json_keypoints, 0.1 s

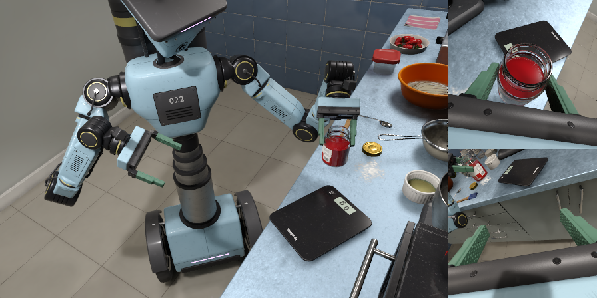R 373 -55 153, 38 82 -44, 83 -51 -23, 110. L 406 411 135, 75 -31 -58, -38 -92 0, 71. Camera 1077 2 767, -76 10 -65, 21 97 -9
{"right": {"points": [328.0, -152.6, 205.2, 319.1, -21.9, 167.3, 427.3, -87.6, 137.8]}, "left": {"points": [315.1, 448.3, 204.6, 388.4, 369.0, 135.4, 422.8, 452.8, 135.1]}}

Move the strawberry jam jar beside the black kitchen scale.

{"right": {"points": [327.8, -152.7, 205.4, 318.9, -21.9, 167.5, 427.1, -87.6, 138.0]}, "left": {"points": [312.0, 433.6, 184.6, 381.7, 353.9, 115.4, 417.5, 426.1, 115.1]}}
